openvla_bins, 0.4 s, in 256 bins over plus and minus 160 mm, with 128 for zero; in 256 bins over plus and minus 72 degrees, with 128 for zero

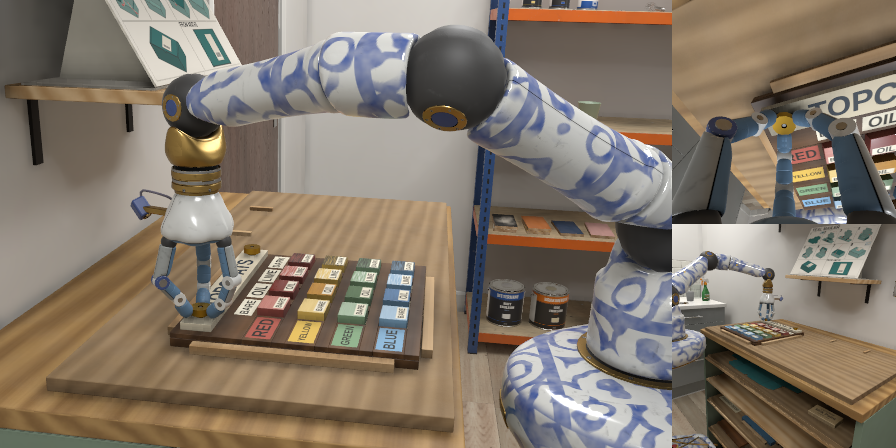R -173 102 890, -3 96 27, 83 -13 55, 21, tips 0 -18 146, 16 10 146, -16 10 147. Base. Camera 418, 3 -96 -28

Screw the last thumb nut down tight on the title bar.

128 127 128 130 78 113 45 128 122 129 134 133 131 120 135 131 128 128 128
